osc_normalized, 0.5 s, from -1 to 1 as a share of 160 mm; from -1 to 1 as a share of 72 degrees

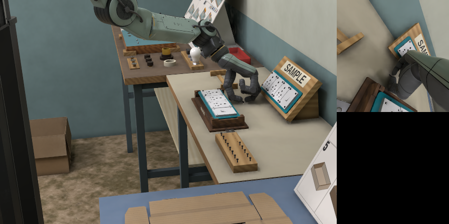R 586 301 1, 5 -36 -93, 99 13 0, 0, tips 21 44 129, 24 69 130, 8 52 83, -14 50 73. Base. Camera 528 -1388 619, -10 93 -36, 99 9 -4

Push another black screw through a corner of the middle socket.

[0.001, -0.016, 0.052, 0.085, 0.014, 0.000, 1.00, 0.000, 0.000, 0.000, 0.000, 0.000, 0.000, 0.000, 0.000, 0.019, 0.000, -0.006, 0.019, 0.000, 0.000, 0.000]
